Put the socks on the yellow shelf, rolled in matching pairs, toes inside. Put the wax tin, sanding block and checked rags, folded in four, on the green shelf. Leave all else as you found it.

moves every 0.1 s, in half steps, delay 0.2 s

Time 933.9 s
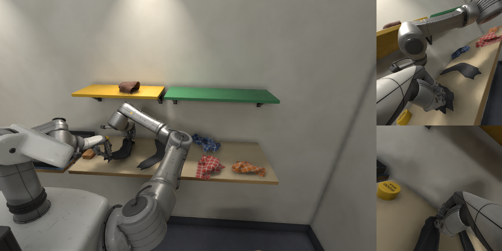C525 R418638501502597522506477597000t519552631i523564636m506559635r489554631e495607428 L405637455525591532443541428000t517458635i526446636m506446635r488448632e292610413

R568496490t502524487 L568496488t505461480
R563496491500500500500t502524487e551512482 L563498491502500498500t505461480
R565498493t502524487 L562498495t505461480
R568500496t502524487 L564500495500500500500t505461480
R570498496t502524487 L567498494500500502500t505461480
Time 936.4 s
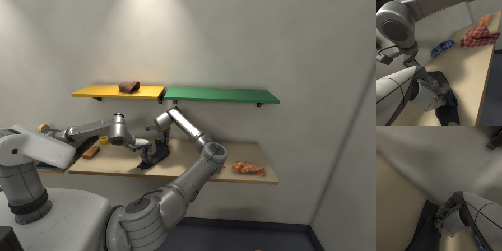C525 R463647506500600509494491599000t519552631i522564636m506559635r489554631e526613414 L448647459506600507438509422000t517458635i526446636m506446635r488448632e343611437

R492510498494498499500t502524487 L495508503495500505500t505461480
Rt502524487 Lt505461480
R498500498498500500500t502524487 Lt505461480
R498498498t502524487 Lt505461480
Rt502524487 Lt505461480
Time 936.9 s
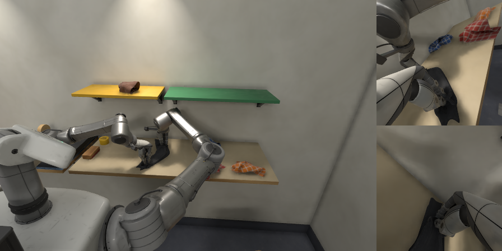C525 R462650506500600504493496600000t519552631i522564636m506559635r489554631e524613416 L447649460502600503438504422000t517458635i526446636m506446635r488448632e344611437

Rt502524487 Lt505461480
Rt502524487 Lt505461480
Rt502524487 Lt505461480
Rt502524487 Lt505461480
Rt502524487 Lt505461480
Rt502524487 Lt505461480
Rt502524487 Lt505461480
Rt502524487 Lt505461480
Rt502524487 Lt505461480
Rt502524487 Lt505461480
Rt502524487 Lt505461480
Rt502524487 Lt505461480
Rt502524487 Lt505461480
Rt502524487 Lt505461480
Rt502524487 Lt505461480
Rt502524487 Lt505461480
Rt502524487m500490495 Lt505461480
Rt502524487 Lt505461480
Rt502524487 Lt505461480
Rt502524487 Lt505461480
Rt502524487 Lt505461480
Rt502524487 Lt505461480
Rt502523487 Lt505461480
Rt502524487 Lt505461480
Rt502524487 Lt505461480
Rt502524487 Lt505461480
Rt502524486i499475489 Lt505461480
Rt502524486 Lt505461480
Rt502524486 Lt505461480
Rt502524486 Lt505461480
Rt502524486 Lt505461480
Rt502524486 Lt505461480
Rt502524486 Lt505461480
Rt502524486 Lt505461480
Rt502524486 Lt505461480
Rt502524486 Lt505461480
Rt502524486 L498502498t505461480
Rt502524486 L498504498502500498500t505461480
Rt502524486 L498504498t505461480
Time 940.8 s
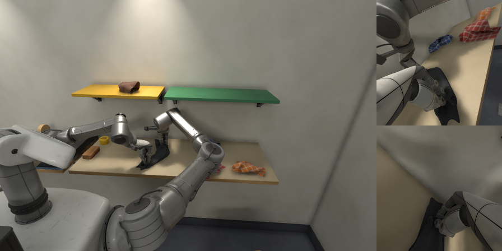C525 R462650506500600504493496600000t519552631i521564636m506558635r489554631e524613416 L447650460502600503438504422000t517458635i526446636m506446635r488448632e344611437

Rt502524486 Lt505461480
Rt502524486 Lt505461480
Rt502524486 Lt505461480
Rt502524486 Lt505461480
Rt502524486 Lt505461480r500501500
Rt502524486 Lt504469485i495517492m500504497r500496500
Rt502524486 L497500495t500492495i499497499m500490500r500484501
Rt502524486 L495500493t497516499i500479500m500481501r500475501
Rt502524486 L493500492t496523500i499476500m500476501r500473501
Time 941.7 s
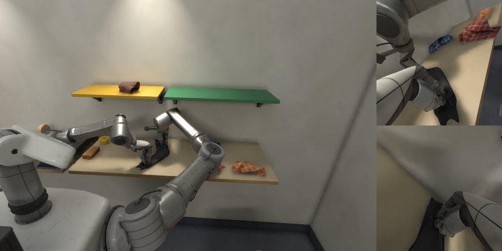C525 R462650506500600504493496600000t519552631i521564636m506558635r489554631e524613416 L447650460503600504438505422000t517457634i526444636m507444634r488444632e343612437

Rt502524487 L493500492t496527501i499476499r500484499
Rt502524487 L493498492i498482498m500490500e494514499
Rt502524486 L495500495t498510500m500494500e496512499
Rt502524486 L495500495t500503500i500499500m500497500
Rt502524486 L495498493t500498500i501505501m500499500
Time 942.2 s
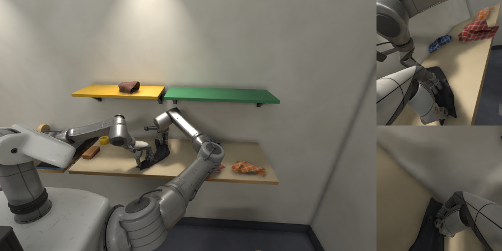C525 R462650506500600504493496600000t519552631i521564636m506558635r489554631e524613416 L446651458503600504438505422049t513482634i524414634m507420635r488419632e342613436

Rt502524486 L495498493t501493500i501501501m500501500r500502500
Rt502524486 L493498492t501484498i500504500m500504499
Rt502524486 L493498494t502477496i499508499m500506499r500503500
Rt502524487 L495498495t501480496i499510499m500507499
Rt502524487 L495500493t500490498r500504500
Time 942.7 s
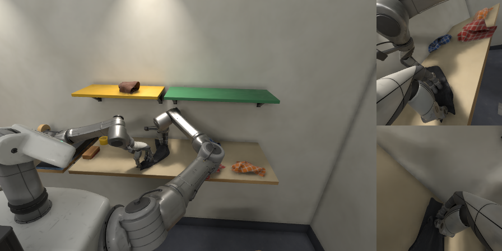C525 R462650506500600504493496600000t519552631i521564636m506558635r489554631e524613416 L445651457503600504438505422032t515469632i525419635m507422634r488420632e341613436

Rt502524486 L493500492t499500501i500502500m500504500r500506500
Rt502524486 L493498492t498505502r500506500
Rt502524486 Lt498506503i501499501m500502501r500505500
Rt502524486 Lt498506502i501499501
Rt502524486 Lr500502500
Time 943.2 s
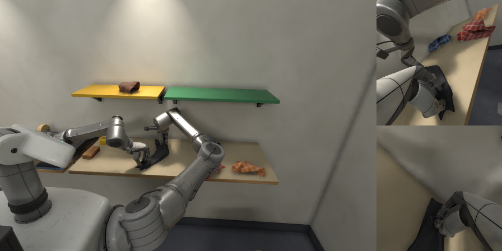C525 R462650506500600504493496600000t519552631i521564636m506558635r489554631e524613416 L444651456503600504438505422021t516463632i524425635m507428634r488428632e340613436

Rt502524486 Lm500502500r500503500
Rt502524487
R498494498t502524487 L496494497500500498500
R498492498502500500500t502524486 L497488495503500496500t500501500
R499488496506500501500t502524486 L495480495505500495500
R499484496506500501500t502524486 L493474494507500495500t499504500i500502500m500498500r500497500
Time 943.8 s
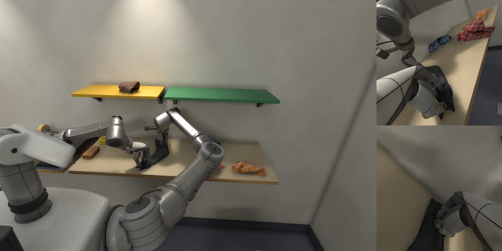C525 R462649506500600504493496600000t519552631i521564636m506558635r489554631e524612416 L444650456504600505438506422024t516467634i525424635m507429635r488432632e340613436

R499482496506500499500t502524486 L493476492507500495500t499507500i500499500m500494500r500492500
R497482495508500500500t502524486 L493480492507500495500t498510500i500496500m500491500r500489500
R497484495510500500500t502524487 L491484492508500493500t499508500i500494500m500492500r500490500
R497484495512500501500t502524487 L492488490508500491500t499505500
R499484496516498501500t502524487 L490492488510500492500
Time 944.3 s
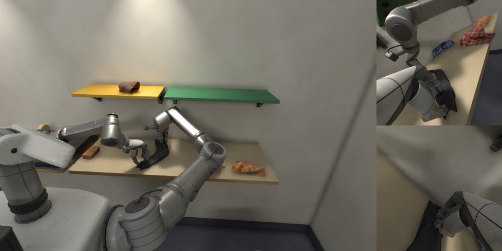C525 R462646505500599511493489599000t519552631i521564636m506558635r489554631e526611414 L443644455509599511438514423039t514477634i525421635m507421635r488421632e336611435

R499482496518498502500t502524486 L488494487510500492500
R497482493522498503500t502524486 L489494485512500490500
R499484494524498501500t502524486 L489494485512500490500
R499486494524498501500t502524486 L489496485512500490500
R499484494524498503500t502524487 L489496485512500490500
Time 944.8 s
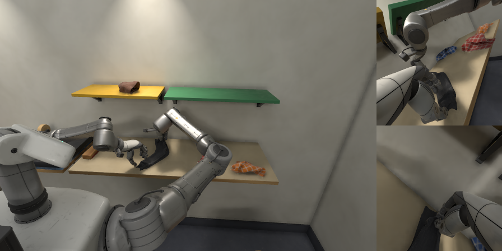C525 R462642505498596527492473596000t519552631i521564636m506558635r489554631e531612411 L441643452516597520440526424043t514479634i525419635m507420635r488419632e332612434

R497486495522498503500t502524487e515520487 L489496485510500492500
R497488495520498502500t502524487e513520488 L489496485510500492500
R499492496516498501500t502524487e510516490 L490498488508500493500
R499492496514498501500t502524487e506514493 L494498491507500495500
Rt502524486
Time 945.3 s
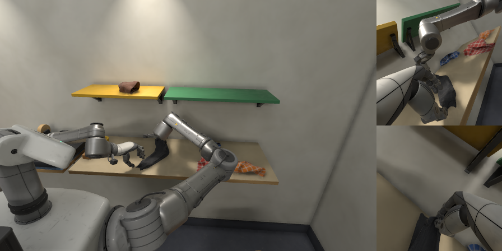C525 R462638505495589546491453588000t519552631i521564636m506558635r489554631e536616406 L438642449524592530443539428043t514479634i525419635m507420635r488419632e326615432

R498498498t502524486
Rt502524486
Rt502524487 L498498498
R498498498502500500500t502524487
Rt502524487
Rt502524487
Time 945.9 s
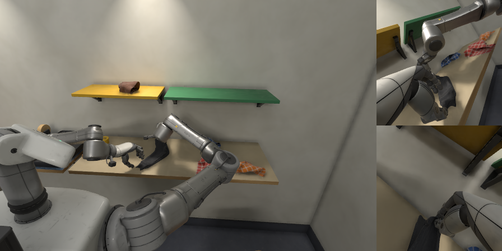C525 R462638505495587550491450586000t519552631i521564636m506558635r489554631e537617406 L438642449525591532443540429043t514479634i525419635m507420635r488419632e326616432

Rt502524486
Rt502524486
Rt502524487
R498502498t502524487
R498508500t502524487
R498514500t502524487
R498516500t502524487
R498516498t502524486
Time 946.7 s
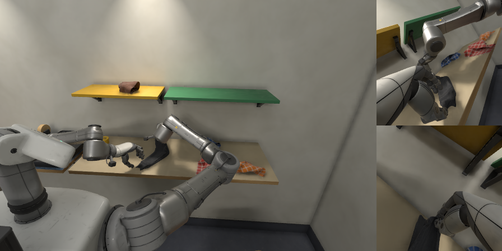C525 R462639505495586550491450586000t519552631i521564636m506558635r489554631e537618405 L438642449525591532443540429043t514479634i525419635m507420635r488419632e326616432

R498516498t502524486
R499514496498500500500t502524487
R500512492t502524487
R503510486494498499500t502524487
R504508482492498498500t502524487
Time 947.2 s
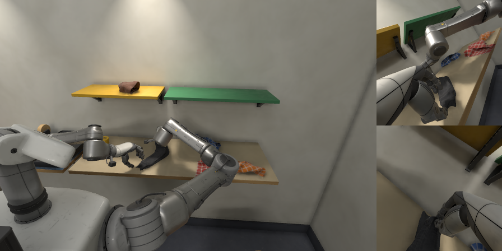C525 R462644505495587549491451586000t519552631i521564636m506558635r489554631e537620405 L438642449525591532443540429043t514479634i525419635m507420635r488419632e326616432

R502506480490496498500t502524487 L498498498
R502508482488496498500t502524486
R501506486488496499500t502524486
R500506492486496499500t502524487
R499504494482498498500t502524487
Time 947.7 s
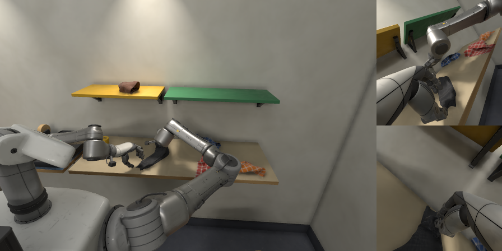C525 R463647500495591542488458590000t519552631i521564636m506558635r489554631e539618404 L438642449525591532443540429043t514479634i525419635m507420635r488419632e326616432

R501504496478498495500t502524487
R500502498478496495500t502524487
R498502498478496497500t502524487
R498502498482498498500t502524487
R498500498488498498500t502524487
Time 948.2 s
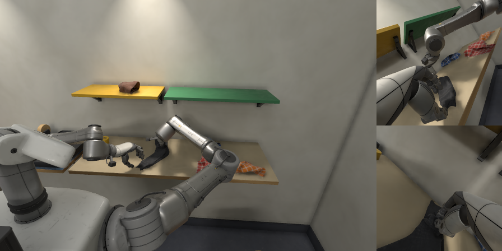C525 R463649499496597525484475595000t519552631i521564636m506558635r489554631e536614407 L438642449525591532443540429043t514479634i525419635m507420635r488419632e326616432

Rt502524487
R498498498498500500500t502524487
Rt502524487
Rt502524487
R500498500t502524487
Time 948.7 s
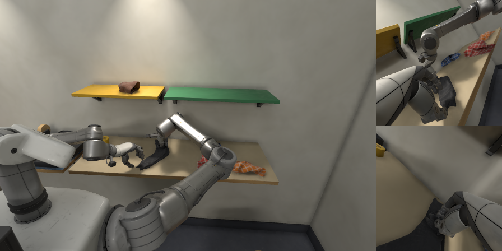C525 R463649498497598517483483597000t519552631i521564636m506558635r489554631e535614408 L438642449525591532443540429043t514479634i525419635m507420635r488419632e326616432

R499498504498500500500t502524487
R496498507496500499500t502524487
R496498509494498499500t502524487
R495498513492498498500t502524487
R495498515492498498500t502524487
R495498515492498498500t502524487
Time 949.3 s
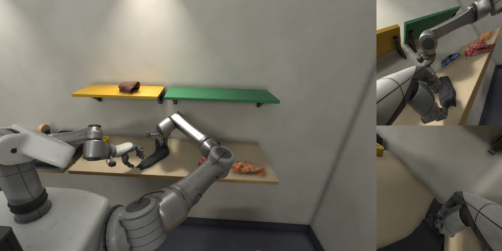C525 R463649500497599514482486597000t519552631i521564636m506558635r489554631e532613410 L438642449525591532443540429043t514479634i525419635m507420635r488419632e326616432

R495498513492498498500t502524487
R495498513494498499500t502524487
R498498510494498499500t502524487
R498498508496498497500t502524487
Rt502524487
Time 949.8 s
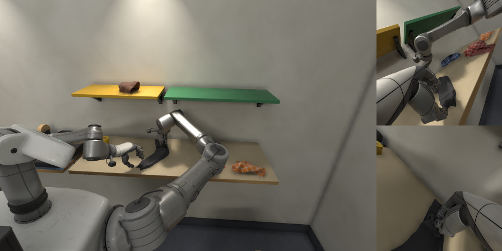C525 R462649505498600506480493598000t519552631i521564636m506558635r489554631e527612414 L438642449525591532443540429043t514479634i525419635m507420635r488419632e326616432

R498496500500500500500t502524487
Rt502524487
Rt502524487
Rt502523487
R498498502t500510494i501484493m500499497r499507501
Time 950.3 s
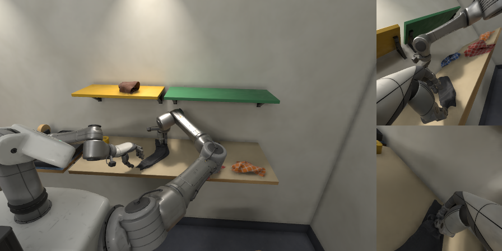C525 R462649505499600505479495598000t519552631i521564636m506558635r489554631e526612415 L438642449525591532443540429043t514479634i525419635m507420635r488419632e326616432

R497500504498498500500t497488502i502501498m500512501r500515501
R497500505t495473503i503512499m500517500r500520501
R497500505t495469504i502515499m500519501r500514500
R497498505498498500500r500509499
R497498505t498488501i501505500m500505500r500506499
R497500505t499494501i500500501
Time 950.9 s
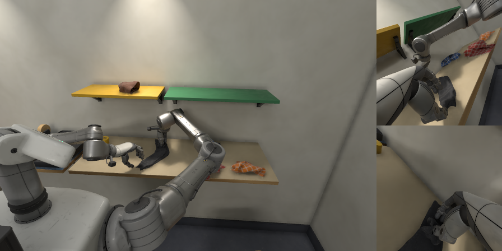C525 R461650507499600504478496598032t515527633i525576635m506576635r489574632e524612416 L438642449525591532443540429043t514479634i525419635m507420635r488419632e326616432

R497500505498500498500m500499500
R497500505
R497500505498498500500t500501500
R499500506
R497500505498498500500t501503500
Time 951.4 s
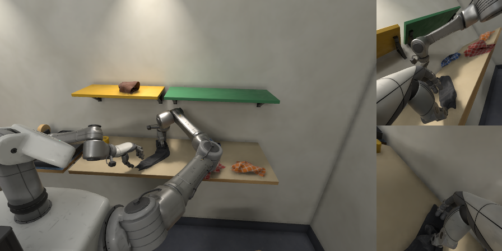C525 R461650509500600502477498597043t513519634i525578636m506578635r489578631e521612417 L438642449525591532443540429043t514479634i525419635m507420635r488419632e326616432

R496500507t501504500
R496500507
Rt501504500
hold
Rt501503499
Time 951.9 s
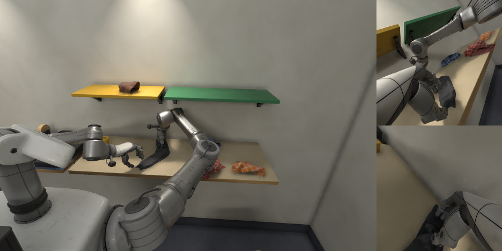C525 R460650511500600500476500597040t514522634i525578636m506578635r489579631e519612419 L438642449525591532443540429043t514479634i525419635m507420635r488419632e326616432

Rt501503499
R500498498
R503492496504500501500
R506484493510500502500t500501500
R508478489514502503500
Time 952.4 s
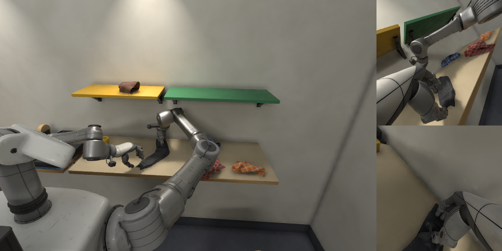C525 R460650511500600500476500597037t514525634i525578636m506578635r489579631e520612418 L438642449525591532443540429043t514479634i525419635m507420635r488419632e326616432

R511476488514502503500t500499501
R513478486514502503500
R520482484512500502500
R527486471509500504500t500499500
R535488460508500502500
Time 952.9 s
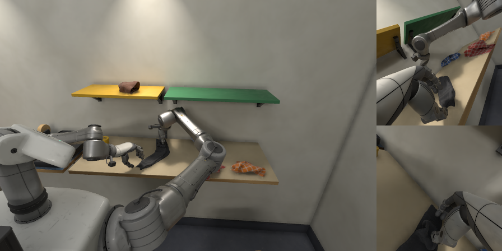C525 R463645509498599512478487597037t514524634i525578636m506578635r489579631e528611413 L438642449525591532443540429043t514479634i525419635m507420635r488419632e325616432

R544488448508500502500
R548488439506498501500
R549490431505498503500e560506439 Le498502500
R547490430505498503500
R544492429504498501500
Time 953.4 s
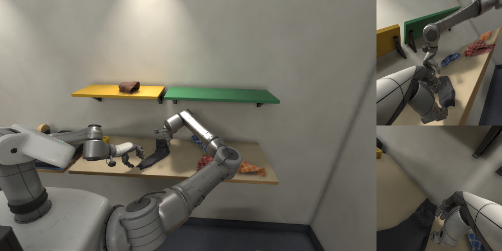C525 R474642497496598520477480595038t514524634i525578636m506578635r489579631e544611399 L438642449525591532443540429043t514479634i525419635m507420635r488419632e325616432

R537492430502498500500
R529494432502498500500
R522494433502498500500
R519494430502498500500
R518492426504496503500
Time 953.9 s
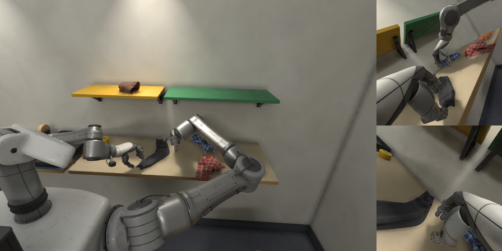C525 R485641479495597524476475594038t514524634i525578636m506578635r489579631e557608381 L438642449525591532443540429043t514479634i525419635m507420635r488419632e325616432

R517494422
R515494419502496500500
R513494421502496500500
R510494422502496500500
R509496426
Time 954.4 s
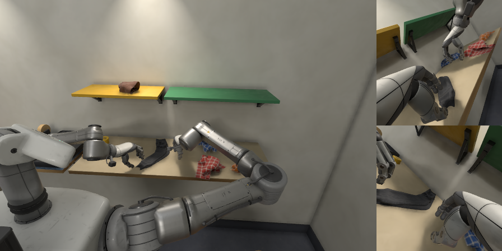C525 R490639459493596528474471592038t514524634i525578636m506578635r489579631e565600361 L438642449525591532443540429043t514479634i525419635m507420635r488419632e325616432

R509496430500496502500
R507496438500496502500
R507496446
R505496458500498500500
R502496470
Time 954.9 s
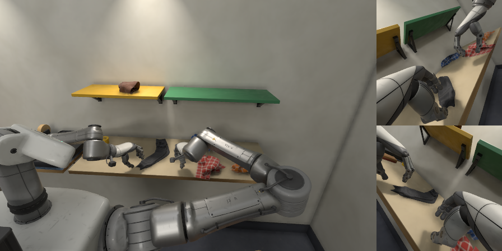C525 R492638441491595529471470591038t514524634i525578636m506578635r489579631e566588342 L438642449525591532443540429043t514479634i525419635m507420635r488419632e325616432

R501498484500498500500
hold
hold
R498498498
L498498500t500498500i500502500m500502500r500502500
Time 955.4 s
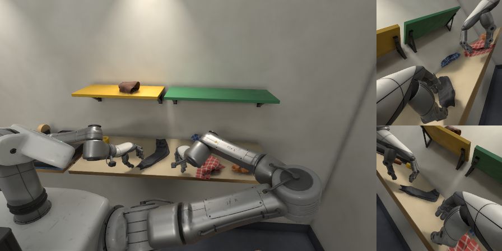C525 R493638436491595529470469590038t514524634i525578636m506578635r489579631e565584338 L438642449525591532443540429043t514479634i525419635m507420635r488419632e325616432

L503500505495500503500t500497500m500501500
L508504510490498508500t501490499i499505500m500502500
L514506513485498511500t500499500i500501500m500500501
L515506517481498512500t500502500
L514508519481498514500
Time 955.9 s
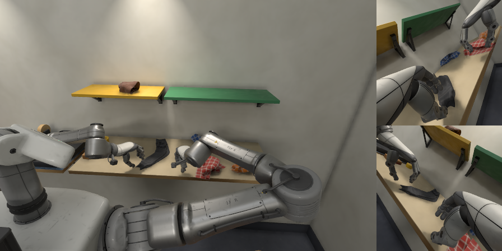C525 R493638436491595529470469590038t514524634i525578636m506578635r489579631e565584337 L439643450521594527442535426035t515473634i525423635m507421635r488420632e329614433

L515508517481498514500m500501499
L512508513481498514500
L509508508483500513500
L503512505487500512500
L500514502488500510500
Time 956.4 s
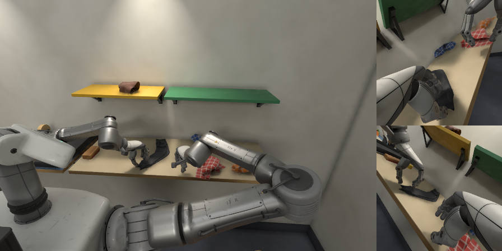C525 R493638436491595529470469590038t514524634i525578636m506578635r489579631e565584338 L443645454509599511440515421039t514477634i525422635m507422635r488421632e336611435

L500512502490500508500
L500512500491500506500
L500510500493500505500
L500508500495500505500e510512502
hold
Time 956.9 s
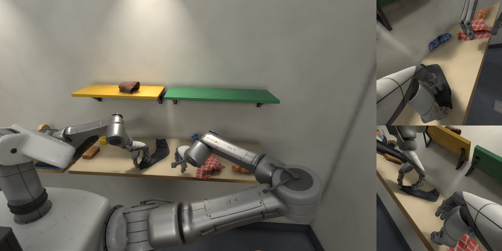C525 R493638436491595529470469590038t514524634i525578636m506578635r489579631e565584338 L443650455500600499439499420039t514477634i525422635m507422635r488421632e341611436

hold
hold
L496500497m500499501
L495500495
L494500491500498500500m500499501
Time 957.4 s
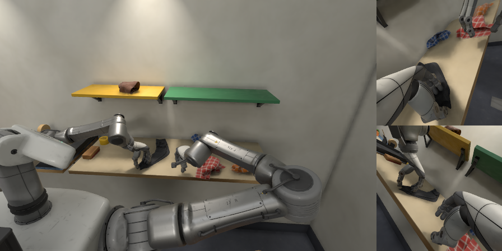C525 R493638436491595529470469590038t514524634i525578636m506578635r489579631e565584337 L443650455498600498439497420039t514477634i525422635m507422635r488421632e342612436

L493500486
L491500484
L490502481498498500500
L490502479
L488500479500496500500
